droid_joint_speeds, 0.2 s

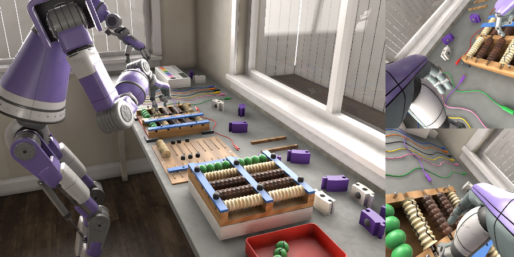R joints 38 15 -56 118 1 -75 29, 386 69 82, 11 4 -99, 83 55 11, 21, tips 15 22 124, 15 72 126, 6 44 74, -10 40 66. L joints 58 107 -63 126 96 -25 -14, 350 358 196, 0 0 -100, -86 51 0, 61, tips 15 -9 124, 21 -85 125, 4 -85 125, -12 -85 122. Torso joints 467. Base. Camera 31 -1388 611, 30 87 -39, 95 -33 -1

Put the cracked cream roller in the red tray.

[-0.24, -0.42, -0.07, -0.14, -0.86, -0.29, 0.54, 0.78, 0.000, 0.000, 0.000, 0.000, 0.000, 0.000, 0.000, 0.000, 0.000, 0.000, 0.000, 0.000, 0.00, 0.00, 0.00, 0.00, 0.00, 0.00, 0.00, 0.37, 0.000, 0.000, 0.000, 0.000, 0.000, 0.000, 0.000, 0.000, 0.000, 0.000, 0.000, 0.000, 0.000, 0.000, 0.000, 0.00]
